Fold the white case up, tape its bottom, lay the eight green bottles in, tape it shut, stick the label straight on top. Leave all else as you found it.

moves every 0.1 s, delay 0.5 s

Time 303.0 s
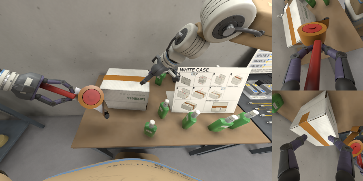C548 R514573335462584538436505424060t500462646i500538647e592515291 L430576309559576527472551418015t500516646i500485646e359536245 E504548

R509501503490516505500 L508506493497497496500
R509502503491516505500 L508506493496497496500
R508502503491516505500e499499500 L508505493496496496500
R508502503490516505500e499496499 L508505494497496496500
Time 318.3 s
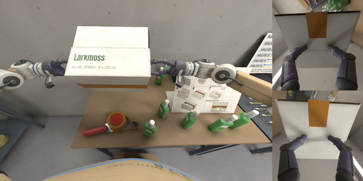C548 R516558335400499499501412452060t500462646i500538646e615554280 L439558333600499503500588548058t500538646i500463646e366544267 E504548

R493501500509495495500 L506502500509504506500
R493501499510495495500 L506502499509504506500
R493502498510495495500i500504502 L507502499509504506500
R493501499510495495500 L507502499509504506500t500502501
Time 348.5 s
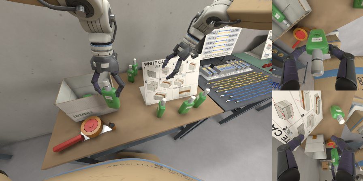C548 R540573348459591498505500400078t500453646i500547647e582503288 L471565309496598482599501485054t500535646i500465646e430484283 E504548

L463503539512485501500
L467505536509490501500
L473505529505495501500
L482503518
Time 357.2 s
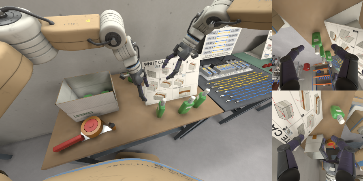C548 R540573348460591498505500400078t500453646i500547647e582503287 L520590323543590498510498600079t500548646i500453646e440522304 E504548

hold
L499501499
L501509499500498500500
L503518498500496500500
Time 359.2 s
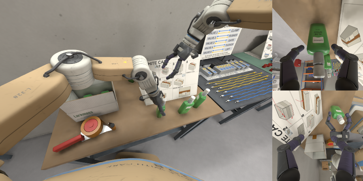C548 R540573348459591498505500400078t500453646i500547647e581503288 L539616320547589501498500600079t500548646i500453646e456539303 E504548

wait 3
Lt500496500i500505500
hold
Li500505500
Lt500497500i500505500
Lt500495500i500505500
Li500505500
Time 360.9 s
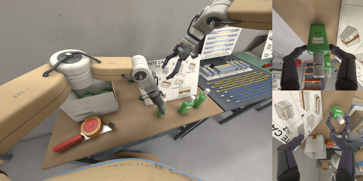C548 R540573348459591498505500400078t500453646i500547647e581503288 L538616320547589501498500600056t500537646i500465646e455539303 E504548

L499496498t500475493i500534489
L499491498t500476494
L499483499e501487501
L498474499
L498464499
L498457498
L490455502503504502500
L475457507509510506500
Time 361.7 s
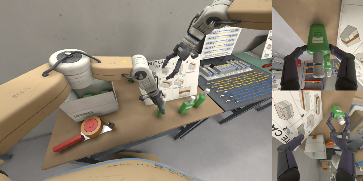C548 R540573348459591498505500400078t500453646i500547647e581503287 L538614320547589501498500600054t500536646i500466646e455537303 E504548

L462458511513515510500
L456461512514518512500
L454463511513519512500
L453465510512518513500
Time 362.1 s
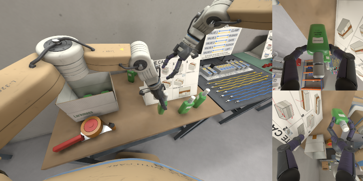C548 R540573348459591498505500400078t500453646i500547647e581503287 L538599320547589501499500600054t500536646i500466646e453526302 E504548

L450467509512519514500
L449471508510519514500
L447474507508518514500e481472485
L445476506507518514500e480469480
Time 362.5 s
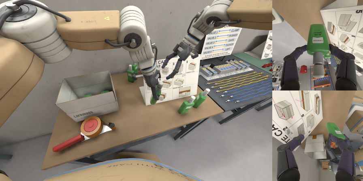C548 R540573348459591498505500400078t500453646i500547647e582503288 L523583325535593509521483596054t500536646i500466646e446510300 E504548

L444479504505518514500e479473480
L444482503504517513500e478481484
L443486503503517512500e476486487
L441489503501516511500
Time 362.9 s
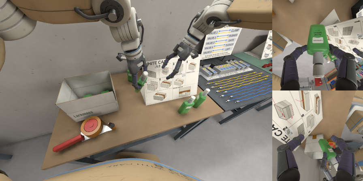C548 R540573348459591498505500400078t500453646i500547647e582503288 L502570329521596517549475583054t500536646i500466646e437497294 E504548

L442491501500515510500
L441493500499515509500
L441496500499515509500
L441498500498514508500
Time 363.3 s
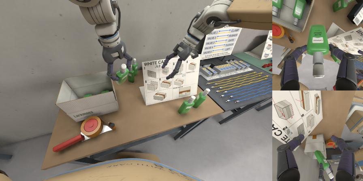C548 R540573348459591498505500400078t500453646i500547647e582503288 L479562332507598521573481566054t500536646i500466646e426487286 E504548

L447499500498512506500
L458499499498510504500
L472499499498506503500
L488498499
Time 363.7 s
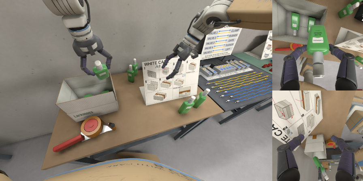C548 R540573348459591498505500400078t500453646i500547647e582503288 L454560333499598519588491547054t500536646i500466646e413485281 E504548

L499498499500501501500
hold
hold
L501511503501499500500t500478495i500531491e504504507
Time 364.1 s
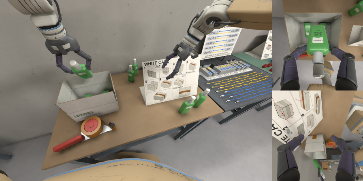C548 R540573348460591498505500400078t500453646i500547647e582503288 L434560333495598517595499532054t500536646i500466646e404486277 E504548

L501526508t500480495i500529492
L501539509t500481496i500527493
L500548506t500482496i500526493
L499551504i500525493
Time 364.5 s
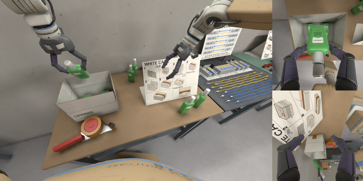C548 R540573348460591498505500400078t500453646i500547647e582503288 L432560333495599516595500531054t500536646i500466646e403486277 E504548

L498550504t500483497i500525494e494533522
L498550504i500524494e494538523
L498549505e496539521
L498544505t500484497e500532517
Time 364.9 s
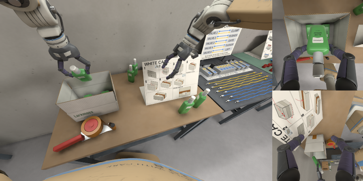C548 R540573348460591498505500400078t500453646i500547647e582503288 L432573337494598516595500532054t500536646i500466646e402493284 E504548

L498538505e501530514
L499531504e500529512
L499525504e501524509
L498518505
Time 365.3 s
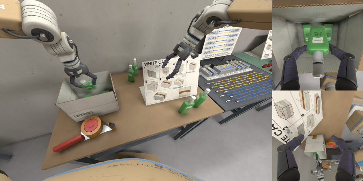C548 R540573348460591498505500400078t500453646i500547647e582503288 L432595339494599516595500532054t500536646i500466646e400507292 E504548

L499512504
L502509496
L505508487
L505508485
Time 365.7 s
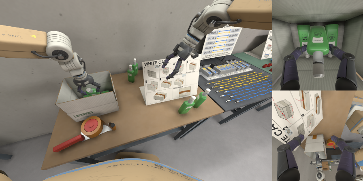C548 R540573348460591498505500400078t500453646i500547647e582503287 L431611341495599516595500532054t500536646i500466646e400518297 E504548

L503510489
L502512493e502513504
L502514494e501517504
L502514496e502517504
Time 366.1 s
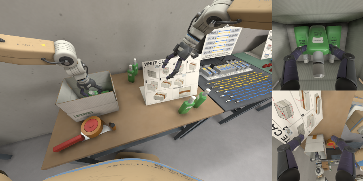C548 R540573348460591498505500400078t500453646i500547647e582503287 L431617342495598517595500532054t500536646i500466646e400521297 E504548

L501514497
L500509498
L501504498
L508499501
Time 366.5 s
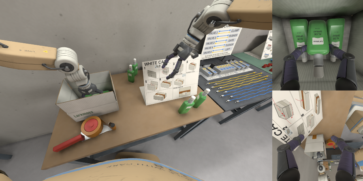C548 R540573348460591498505500400078t500453646i500547647e582503288 L432622338495598517595500532054t500536646i500466646e399526298 E504548

L515497503
L519497505
L519497505
L515498503500500500500
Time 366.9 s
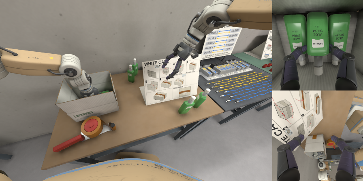C548 R540573348460591498505500400078t500453646i500547647e582503288 L432627337495598517595500532054t500536646i500466646e399529299 E504548

L509498501
hold
L497499498
L486499493
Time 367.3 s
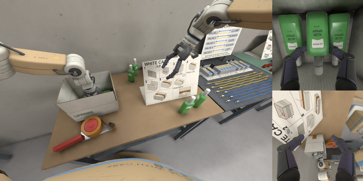C548 R540573348460591498505500400078t500453646i500547647e582503288 L438627339495598517595500532054t500536646i500466646e405529301 E504548

L474498490
L469498488
L471498489
L476498491
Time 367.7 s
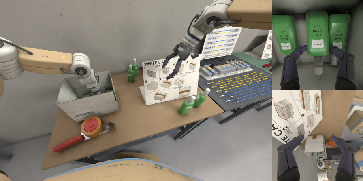C548 R540573348460591498505500400078t500453646i500547647e582503287 L441627340495598517595500532054t500536646i500466646e406530302 E504548

L481498493
L488499494
L493499496
L498501498
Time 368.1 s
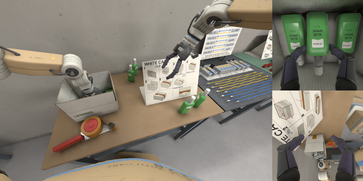C548 R540573348459591498505500400078t500453646i500547647e582503287 L430627337495598517595499532054t500536646i500466646e396529297 E504548

L500503498
Li500523495
hold
hold
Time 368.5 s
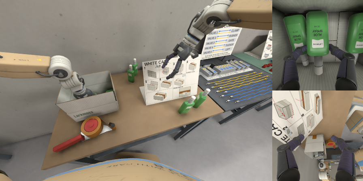C548 R540573348460591498505500400078t500453646i500547647e582503288 L424627334495598517595499532054t500537646i500466646e391529294 E504548

hold
R514502496501503499500 Lt500486497i500518496
R530507493502507497500 Lt500494499i500508499
R547512490502512494500e534503492 Lt500501500i500499500
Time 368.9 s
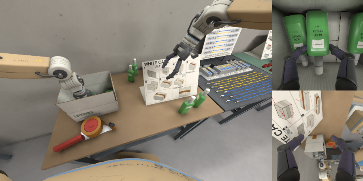C548 R540573348459591498505500400078t500453646i500547647e582503288 L423627335494598517595500532054t500537646i500467646e391530295 E504548

R556515489502514492500e537508492 L500499499t500502500i500497500
R561516488501513491500e535511492 L500495499t500503500i500494501
R563517487499513489500e528510492 L500488499t500505500i500489501
R563517487498513488500e519510495 L501475501t500504500
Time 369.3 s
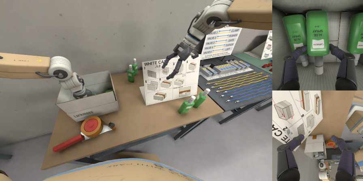C548 R544574347461592500502501400078t500453646i500547647e587502286 L423627334494598517595500532054t500538646i500467646e391530294 E504548

R561516488497512487500e511508498 L502464503t500501500i500495500
R561517489495511487500 L502454504i500499500
R560516490493510487500 L502447505
R549513492493507489500 L502447504e508470495
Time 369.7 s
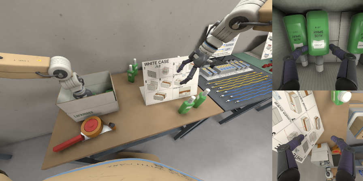C548 R568581344471595509484504401078t500453646i500547647e603506281 L423626334494598517595500532062t500542646i500463646e390529294 E504548

R538509494495505491500 L503446505e512465494
R521505496497503494500 L503446505e515464493
L503448504e516466492
L502467502
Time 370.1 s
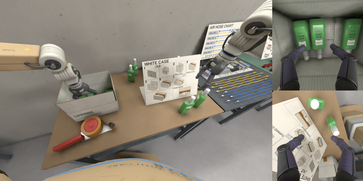C548 R594588340489599507468503405078t500453646i500547647e607509281 L423611336495598517595499532071t500544646i500457646e390519292 E504548

R499498498 L500487500
hold
hold
hold
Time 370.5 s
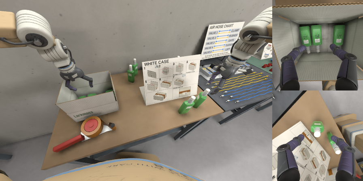C548 R608592338500600500462500408078t500453646i500547647e605510283 L424588339495598517595499532070t500544646i500457646e394504287 E504548

hold
hold
L501500498
hold
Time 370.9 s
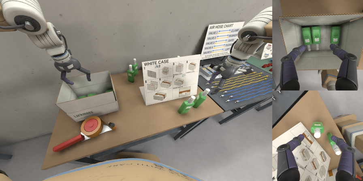C548 R608592338500600500462500408078t500453646i500547647e605510283 L425583339495598517595500532070t500544646i500457646e395503287 E504548

L500499499
hold
hold
R499509498500499500500
R499519498500498500500
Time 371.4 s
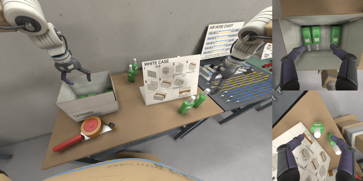C548 R608592338500600500462500408078t500453646i500547647e605510283 L425583339495598517595500532070t500544646i500457646e395503287 E504548

R499528498
R500532498e505524506
R500531498e505527506
R500528498e503526506
R499523499e500519505
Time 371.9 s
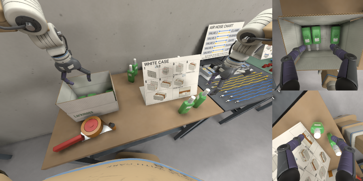C548 R607596338500600500463500407078t500453646i500547647e606512283 L425583339495598517595500532070t500544646i500457646e395503287 E504548

R500517498
R500510498
R499504498
R499501498
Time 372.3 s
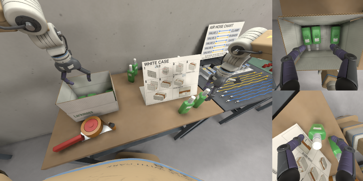C548 R607609338500600500463500407078t500453646i500547647e608522285 L425583339495598517595500532070t500544646i500457646e395503287 E504548

hold
hold
Rt500504500i500495500
hold
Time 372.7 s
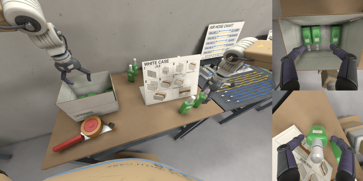C548 R607615338500600500464500407078t500453646i500547647e608525286 L425583339495598517595500532070t500544646i500457646e395503287 E504548

Rt500504500i500495500
Rt500505500i500495500
Rt500505500i500495500
Rt500505500i500495500
Rt500505500i500495500
Rt500500501i500495500
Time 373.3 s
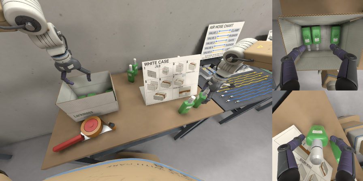C548 R607615338500600500464500407071t500456646i500543647e608525286 L425583339495598517595500532070t500544646i500457646e395503287 E504548

Rt500499500i500495500
Rt500505499i500493499
R500499499t500516497i500482496
Rt500524494i500471491
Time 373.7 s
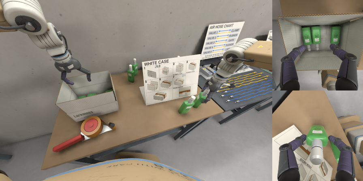C548 R607615338500600500463500407060t500461646i500538647e608525286 L425583339495598517595500532070t500544646i500457646e395503287 E504548

R500496498t500524494i500468490 L500498499
R499491498t500524494i500466489 L500496498
R499483498 L500494498
R499474498 L500493498
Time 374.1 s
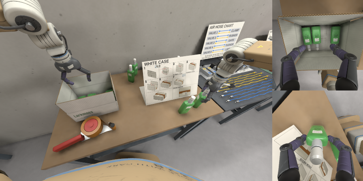C548 R607615338500600500463500407055t500463646i500535647e608525286 L425583339495598517595500532070t500544646i500457646e395503287 E504548

R500465498 L500492499
R499458498 L500491499e506493500
R494452497 L499491498e507491499
R483451495501500501500 L499491498e507491498
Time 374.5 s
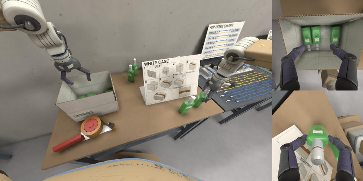C548 R607612338500600500464500407054t500465646i500535646e608523285 L425582339494598517595500532070t500544646i500457646e395502286 E504548

R475452494503500502500e493472491 L499492498
R473453493505501502500e496469485 L500492498
R472453493507501503500e500471482 L500491499
R471453494509501504500e502473479 L500491499
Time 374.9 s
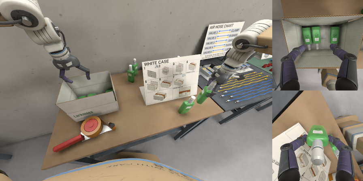C548 R607596338500600500463500407054t500465646i500535646e607515283 L425579339495598517595500532070t500544646i500457646e396500285 E504548

R470454495511501504500e503476478 L500492499
R469455494512500504500e504480478 L500492498
R468457494514500503500e506485479 L500492498
R467457494516499503500e507487479 L500491499
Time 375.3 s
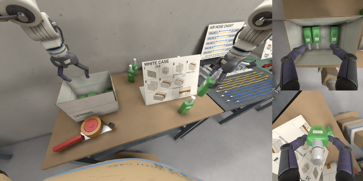C548 R596577336498600508463506407054t500465646i500535646e607502276 L425576339495598517595500532070t500544646i500457646e397497284 E504548

R470462493516499503500e506490482 L500492499
R475469493514499502500 L500493499
R483480495510500502500
R492490497
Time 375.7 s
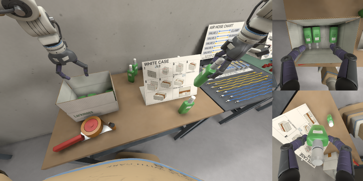C548 R583558335493596526461521410054t500465646i500535646e610492266 L425573339495598517595500532070t500544646i500457646e398496284 E504548

L500499499
R500499499500499500500
hold
hold
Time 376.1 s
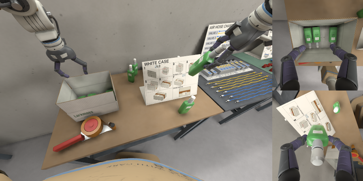C548 R572545333490589545461538416054t500465646i500535646e612489260 L425571340495598517595500532070t500544646i500457646e399495283 E504548

R500498498 B500500502
B500501509
B500503520
B501505531
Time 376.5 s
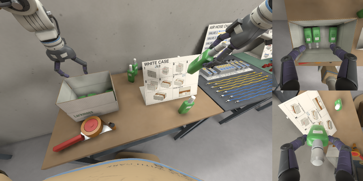C548 R572545333490589545461538416054t500465646i500535646e613489259 L425571340495598517595500532070t500544646i500457646e398495283 E504548

B501506541
B500508551
B500509559
B501510567
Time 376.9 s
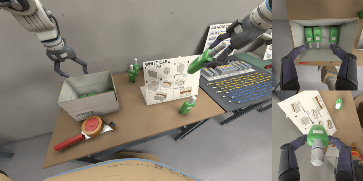C548 R572545333489589545461538416054t500465646i500535646e612489259 L425570340494598517595500532070t500544646i500457646e398495283 E504548

B501511573
L499499499 B500512577
B500513580
B500513581
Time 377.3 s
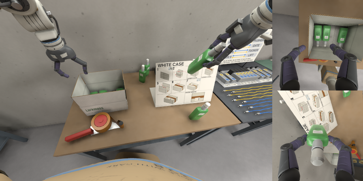C548 R572545333489589545461538416054t500465646i500535646e612489259 L425571339494598517595500532070t500544646i500457646e398495283 E504548

B500513584
B501512582
B501512580
B500511575
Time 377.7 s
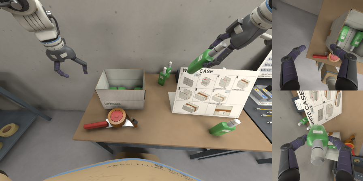C548 R572545333490589545462538416054t500465646i500535646e613489259 L425571339495598517595500532070t500544646i500457646e398495283 E504548

B500511570
B500510562
B500508554
B500507546
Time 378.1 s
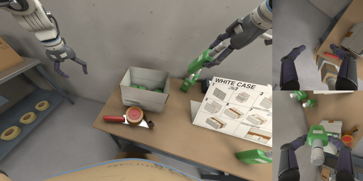C548 R572545333490589545462538416054t500465646i500535646e613489259 L425571339495598517595500532070t500544646i500457646e398495283 E504548

B501506536
B501504525
B500502514
hold
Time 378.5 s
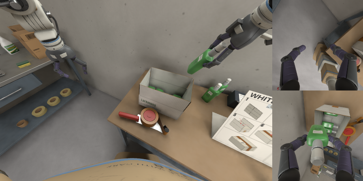C548 R572545333490589545462538416054t500465646i500535646e613489259 L425571339495598517595500532070t500544646i500457646e399495283 E504548

hold
hold
hold
hold
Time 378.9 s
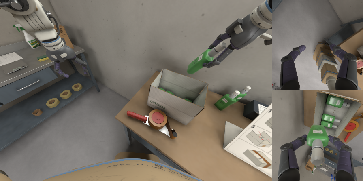C548 R572545333490589545462538416054t500465646i500535646e613489259 L425571339495598517595500532070t500544646i500457646e399495283 E504548

hold
hold
R499500499500495497500
R499501499499490494500
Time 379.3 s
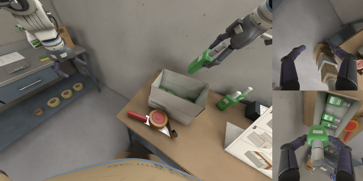C548 R572545333490589545461538416054t500465646i500535646e613489259 L425571340495598517595500532070t500544646i500457646e398495283 E504548

R498503500497485491500
R498504500497482489500
R497505501497479487500
R497505500497479487500
R498505500497479487500
